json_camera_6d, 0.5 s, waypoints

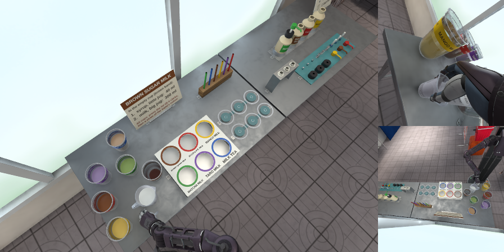R -179 440 1018, 9 20 98, -94 -30 15, 40, tips 12 17 107, 21 68 106, 2 70 105, -10 80 102, -24 80 90. Base. Camera 1186, 2 -38 -93
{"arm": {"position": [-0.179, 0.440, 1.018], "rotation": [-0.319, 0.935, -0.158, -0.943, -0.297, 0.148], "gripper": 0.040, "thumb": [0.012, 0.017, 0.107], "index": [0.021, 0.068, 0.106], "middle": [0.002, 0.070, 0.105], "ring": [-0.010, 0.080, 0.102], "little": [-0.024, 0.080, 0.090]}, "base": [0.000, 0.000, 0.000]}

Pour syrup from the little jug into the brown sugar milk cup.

{"arm": {"position": [-0.180, 0.442, 1.023], "rotation": [-0.320, 0.934, -0.157, -0.943, -0.299, 0.147], "gripper": 0.025, "thumb": [0.012, 0.032, 0.104], "index": [0.020, 0.062, 0.106], "middle": [0.003, 0.063, 0.104], "ring": [-0.010, 0.080, 0.102], "little": [-0.024, 0.080, 0.090]}, "base": [0.000, 0.000, 0.000]}
